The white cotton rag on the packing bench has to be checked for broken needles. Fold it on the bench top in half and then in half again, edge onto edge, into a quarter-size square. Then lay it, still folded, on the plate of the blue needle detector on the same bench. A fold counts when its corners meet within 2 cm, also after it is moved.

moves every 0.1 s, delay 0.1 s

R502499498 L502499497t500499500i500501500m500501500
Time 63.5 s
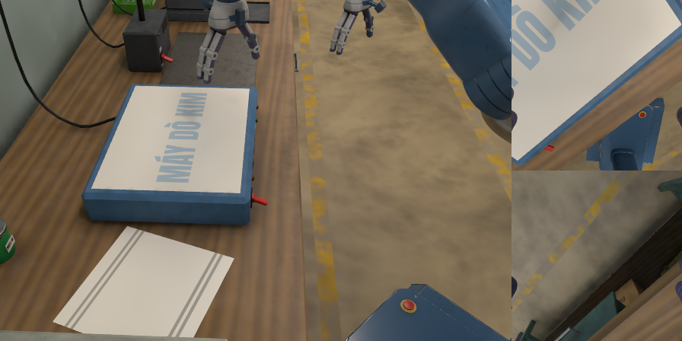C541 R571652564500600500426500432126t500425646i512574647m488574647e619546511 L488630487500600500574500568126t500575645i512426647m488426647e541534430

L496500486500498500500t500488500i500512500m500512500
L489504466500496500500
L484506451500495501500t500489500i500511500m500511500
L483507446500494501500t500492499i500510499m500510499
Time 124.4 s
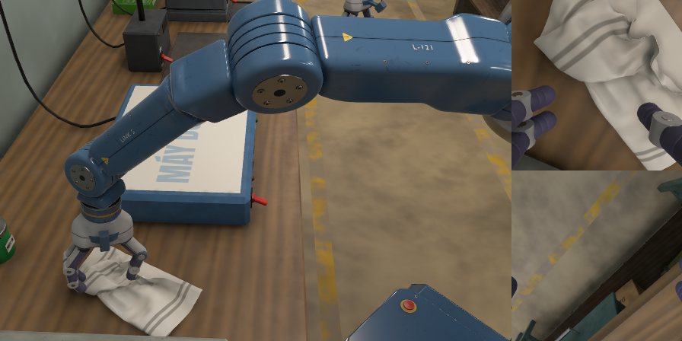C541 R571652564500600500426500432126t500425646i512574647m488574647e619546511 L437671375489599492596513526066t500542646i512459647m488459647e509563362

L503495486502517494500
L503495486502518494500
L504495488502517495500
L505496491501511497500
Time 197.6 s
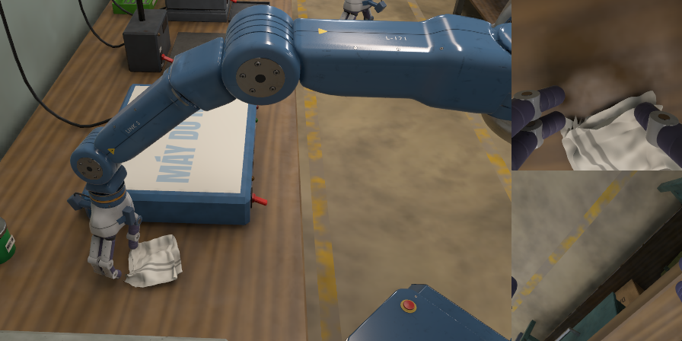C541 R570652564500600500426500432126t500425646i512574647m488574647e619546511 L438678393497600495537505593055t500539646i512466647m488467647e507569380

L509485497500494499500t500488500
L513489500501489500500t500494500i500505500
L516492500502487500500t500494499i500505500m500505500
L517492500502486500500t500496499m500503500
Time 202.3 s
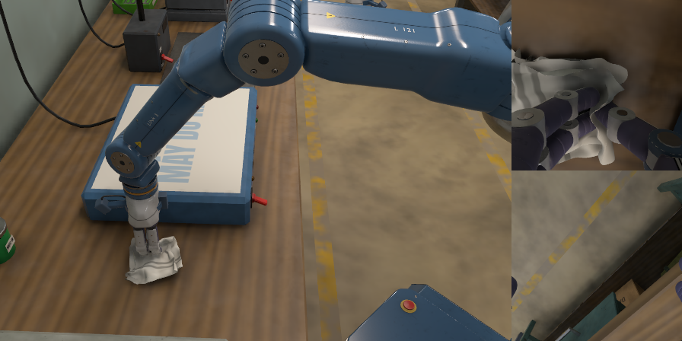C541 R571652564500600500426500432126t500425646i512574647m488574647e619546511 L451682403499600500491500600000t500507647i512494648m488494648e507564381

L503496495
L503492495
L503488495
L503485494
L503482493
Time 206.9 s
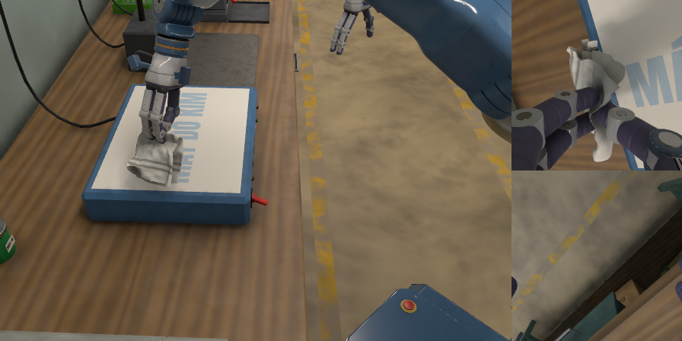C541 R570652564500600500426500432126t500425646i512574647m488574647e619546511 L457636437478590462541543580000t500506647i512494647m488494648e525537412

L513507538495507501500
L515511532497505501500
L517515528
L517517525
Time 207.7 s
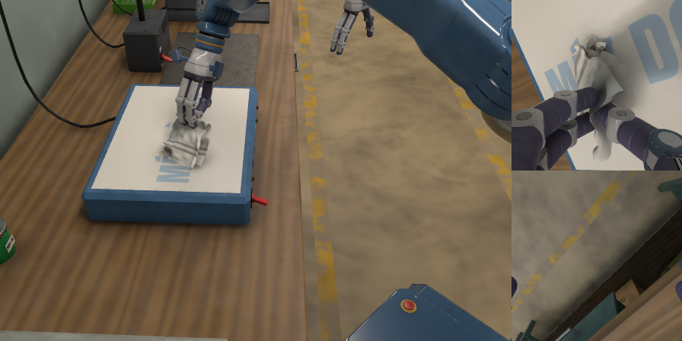C541 R571652564500600500426500432126t500425646i512574647m488574647e619546511 L468650462474588459546548574000t500506647i512494647m488494648e533550433

L514522510500500499500
L513521507
L512518504
L511515501499500500500
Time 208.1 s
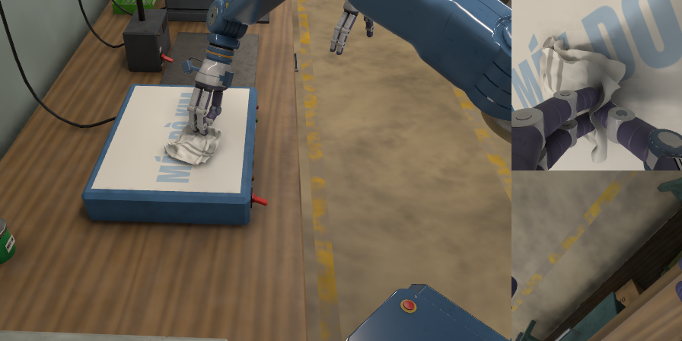C541 R570652564500600500426500432126t500425646i512574647m488574647e619546511 L473660468475588460547548575000t500506647i512494647m488494648e535560439

L510512499
L509508496
hold
hold
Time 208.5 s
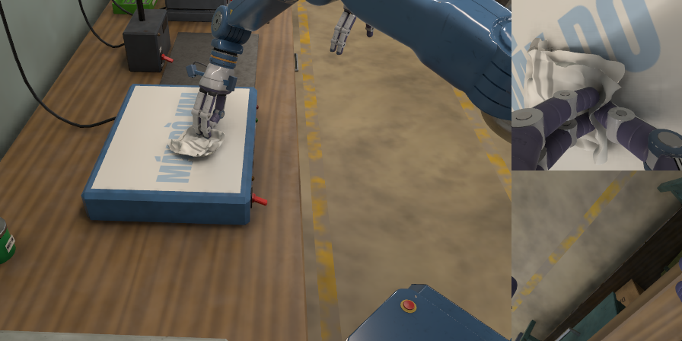C541 R570652564500600500426500432126t500425646i512574647m488574647e619546511 L474662471474588460546548575000t500506647i512494647m488494648e536563440

hold
L508503490498500498500
L508503490
hold
hold
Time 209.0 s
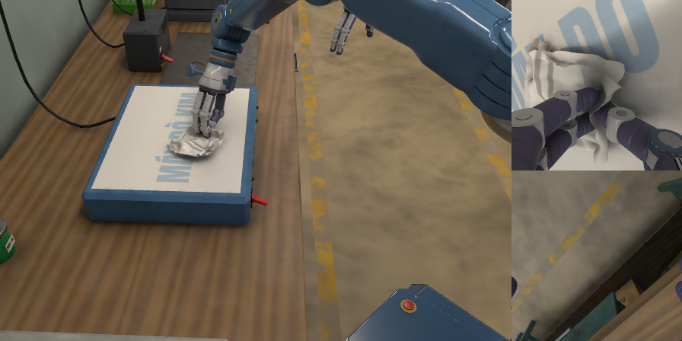C541 R570652564500600500426500432126t500425646i512574647m488574647e619546511 L473662471475588460546548575000t500506647i512494647m488494648e536563440

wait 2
L509504491
Lt500494497i500505498m500507498
L510503492t500501499i500499499m500500499
L510502492t500503499i500498499m500498499
L511502492t500511499i500489499m500489499
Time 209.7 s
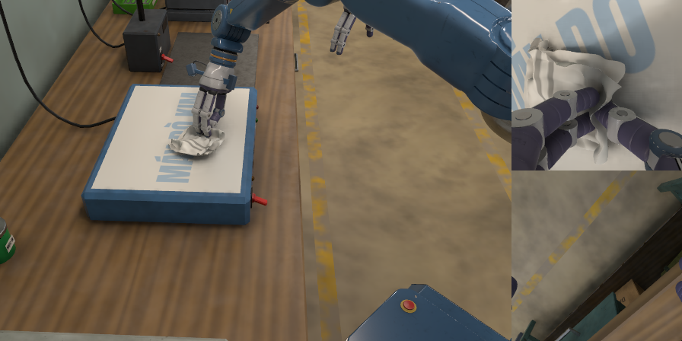C541 R570652564500600500426500432126t500425646i512574647m488574647e619546511 L474662472475588460546547575000t500507646i512493647m488494647e536564441

L510501491t500506499i500495500m500494499
L510494493500501497500t500513500i500487500m500486500
L509486495503501496500t500505500i500495500m500495500
L506478496506500495500t500515500i500485500m500485500
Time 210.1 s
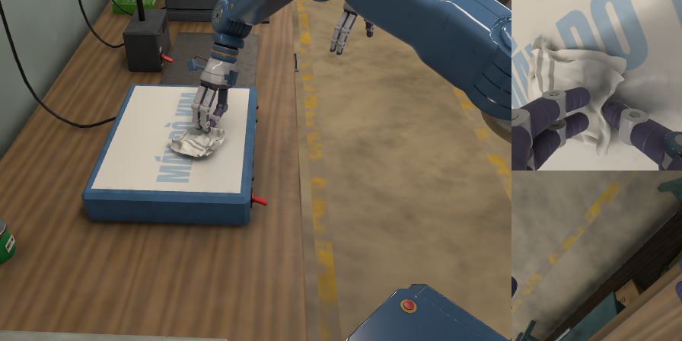C541 R570652564500600500426500432126t500425646i512574647m488574647e619546511 L474658473476590463548544576019t500519646i512483646m488482647e536559440

L503473495507499494500t500505500i500495500m500495500
L498469493507500493500t500515500i500485500m500485500
L492467491507500492500t500517500i500482500m500482500
L488465489508500491500m500484500
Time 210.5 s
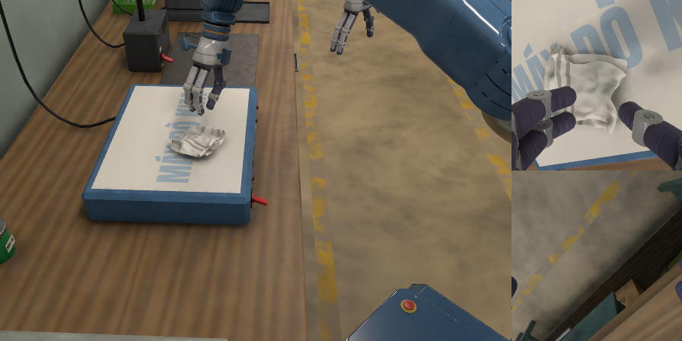C541 R571652564500600500426500432126t500425646i512574647m488574647e619546511 L471644475483595475551530581046t500533646i512470647m488469647e534549434

L488470486507500492500
L495483487504500495500
L504497489500500497500
hold
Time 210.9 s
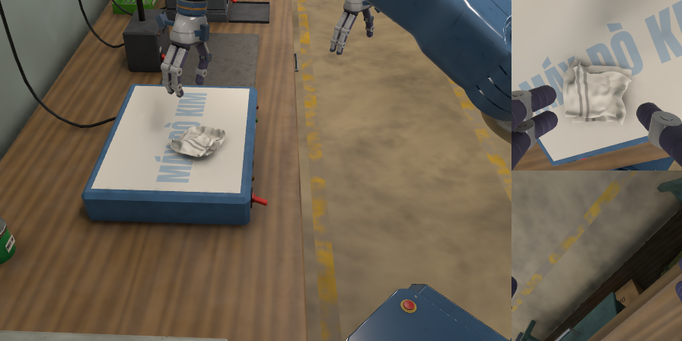C541 R570652564500600500426500432126t500425646i512574647m488574647e619546511 L465634473489598484552520583065t500542646i512459647m488460647e531545428

hold
hold
hold
L509507490
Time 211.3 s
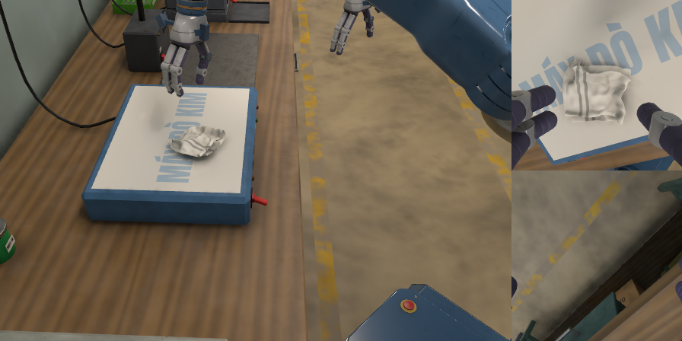C541 R570652564500600500426500432126t500425646i512574647m488574647e619546511 L465634474489598483552520583065t500542646i512459647m488460647e531545428

hold
hold
hold
hold
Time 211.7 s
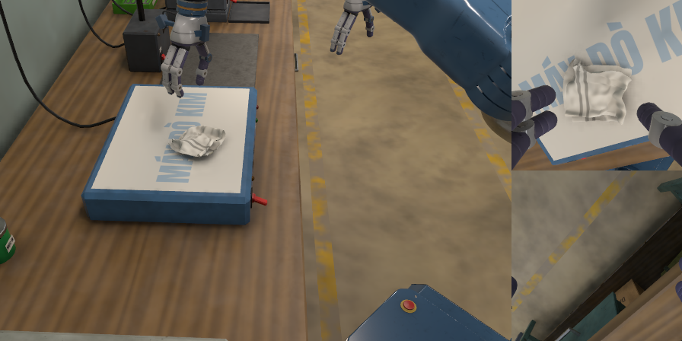C541 R570652564500600500426500432126t500425646i512574647m488574647e619546511 L465634473489598483552520583065t500542646i512459647m488460647e531545428

hold
hold
hold
hold
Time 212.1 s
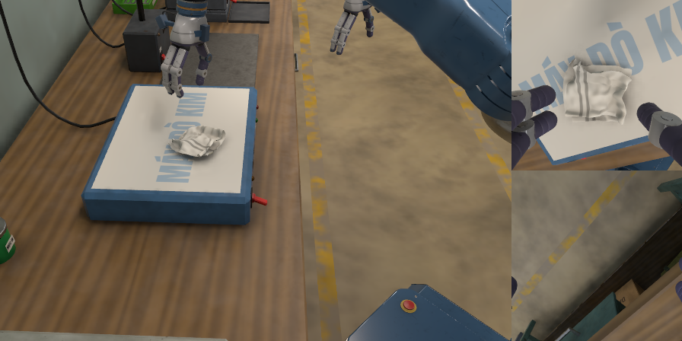C541 R570652564500600500426500432126t500425646i512574647m488574647e619546511 L465634473489598483552520583065t500542646i512459647m488460647e531545428

hold
hold
hold
hold
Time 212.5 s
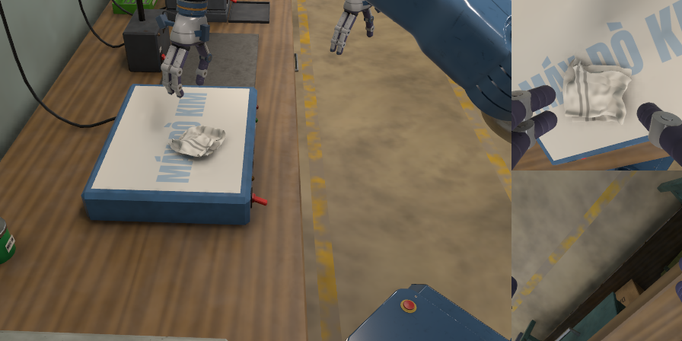C541 R570652564500600500426500432126t500425646i512574647m488574647e619546511 L465634473489598483552520583065t500542646i512459647m488460647e531545428

done
